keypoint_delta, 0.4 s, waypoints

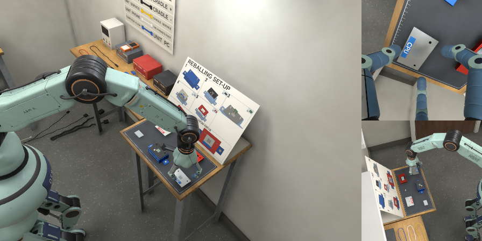R 64 901 594, 0 100 0, 78 0 63, 71, tips 0 -44 146, 37 21 146, -37 21 147. Base. Camera 939, 4 72 70, 100 -6 0

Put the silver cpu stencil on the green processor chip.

R500518500497499497504499503t500499500i502501500m498501500 B500500500
